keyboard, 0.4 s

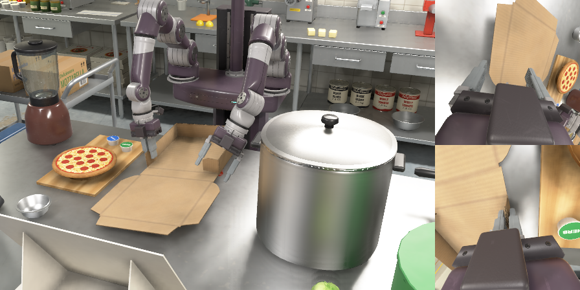R -224 785 1488, 16 98 -14, -92 20 33, 12. L -7 699 1233, -47 84 -25, -87 -40 31, 86. Base. Camera 1681, 0 45 89, 100 -1 0

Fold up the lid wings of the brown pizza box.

R> a1 k1 l3 x12 L> a13 f39 i2 j8
